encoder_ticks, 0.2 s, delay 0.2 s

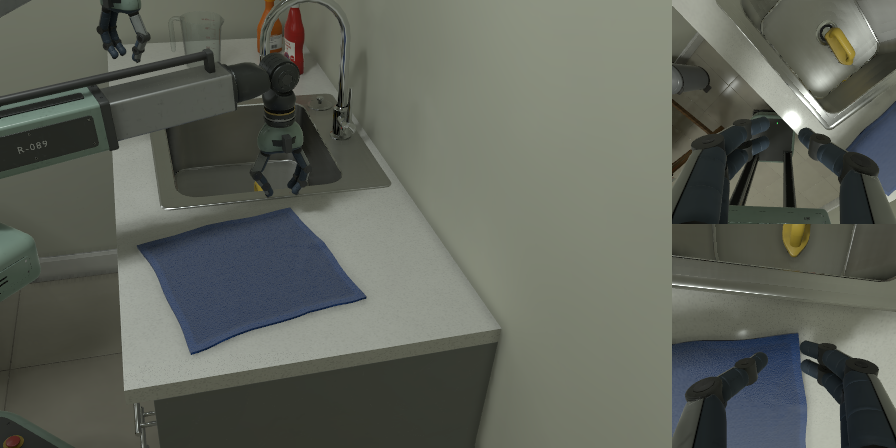R joints 30 94 197 0 -92 6, 589 -482 976, 3 -1 -100, 81 -59 3, 35, tips 0 -27 145, 12 25 147, -12 26 147. L joints -26 112 230 0 -112 116, 590 -99 1176, 0 0 -100, 0 -100 0, 31, tips 0 24 146, 12 -24 147, -12 -24 147. Torso joints 668. Camera -466 -1162 1717, 74 39 -55, 49 -87 5
2391,3118,197,2051,996,2118,35,0,-27,145,12,25,147,-12,26,147,1747,3322,230,2047,775,3373,31,0,24,146,12,-24,147,-12,-24,147,668

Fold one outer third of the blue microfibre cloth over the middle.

2397,3100,196,2046,1008,2112,35,0,-27,145,12,26,147,-12,26,147,1747,3322,230,2047,775,3373,32,0,25,146,12,-24,147,-12,-24,147,668
